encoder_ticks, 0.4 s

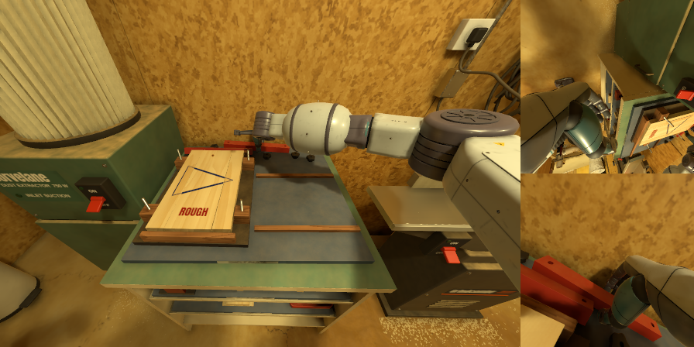R joints 124 24 -100 82 36 -59 83, 979 5 830, 30 4 -95, 95 -5 29, 34, tips 22 30 153, 30 84 155, 6 84 155. L joints 109 139 -98 130 146 -60 83, 297 474 912, 51 -86 0, 0 0 100, 45, tips 21 -25 153, 30 -90 154, 6 -90 155. Torso joints 301. Base. Head 0 40. Camera 257 0 1260, 77 0 -64, 0 -100 0
3453,2317,914,2985,2454,1381,2995,34,22,30,153,30,84,155,6,84,155,3285,3632,933,3530,3715,1365,2994,45,21,-25,153,30,-90,154,6,-90,155,301,0,0,2048,2047,2504

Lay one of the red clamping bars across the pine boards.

3453,2318,914,2985,2454,1381,2995,15,25,62,143,29,62,148,6,73,151,3285,3632,933,3530,3715,1365,2994,45,22,-25,153,30,-91,155,6,-91,154,301,0,0,2048,2047,2504
